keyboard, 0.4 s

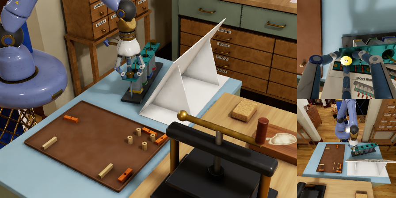R -95 734 1259, 0 100 -1, 80 1 59, 36, tips 0 -26 147, 23 13 146, -22 13 146. Base. Camera 1660, -2 56 83, 100 3 0

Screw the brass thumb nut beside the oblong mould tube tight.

> q46 x1
